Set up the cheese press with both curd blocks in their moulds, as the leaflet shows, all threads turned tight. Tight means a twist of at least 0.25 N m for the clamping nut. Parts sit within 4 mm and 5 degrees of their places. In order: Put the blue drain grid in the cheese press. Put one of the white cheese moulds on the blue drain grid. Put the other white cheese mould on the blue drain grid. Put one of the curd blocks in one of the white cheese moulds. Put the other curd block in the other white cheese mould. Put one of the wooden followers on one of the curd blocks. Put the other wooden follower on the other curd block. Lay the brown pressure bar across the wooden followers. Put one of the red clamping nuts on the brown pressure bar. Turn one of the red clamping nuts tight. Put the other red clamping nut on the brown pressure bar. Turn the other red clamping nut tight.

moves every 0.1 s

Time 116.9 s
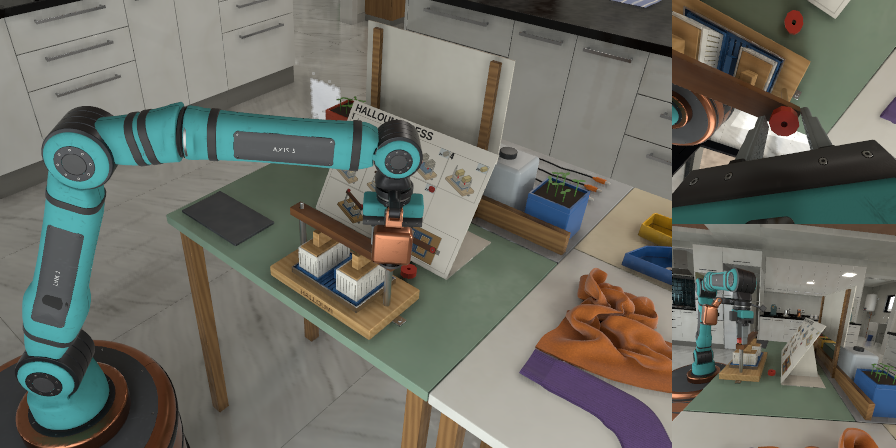C535 R529684485500600500600500502046

R498498500500421500500
R498498500500421499500
R499498501500421499500
R499498501500421499500
R499499501500421500500
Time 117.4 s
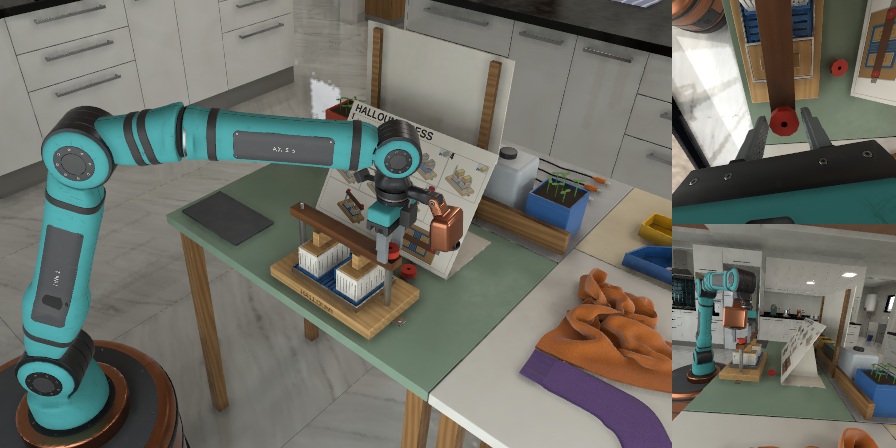C535 R529683485500600500548500588046

R499499500500421500500
R499499500500421500500
R499498500500421500500
R498498500500421500500
R498498500500421500500
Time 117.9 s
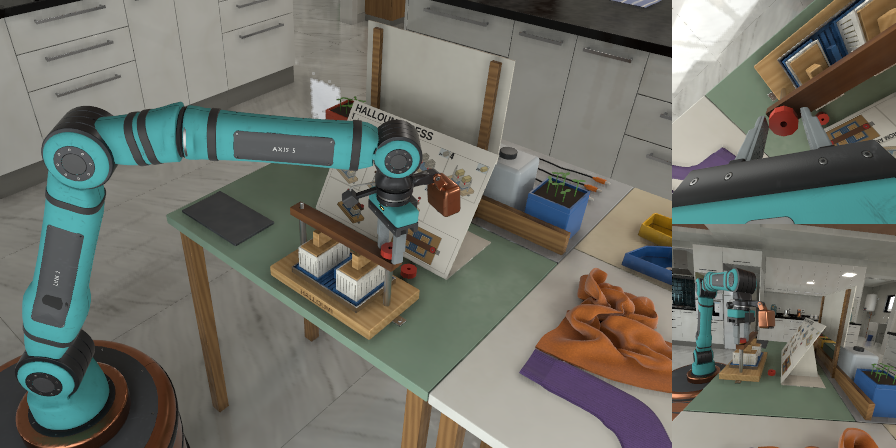C535 R529683485500600499449500586046

R498498500500424500500
R499499501500439500500
R499499501500458500460
R499499501500477500460
R498499501501490501464
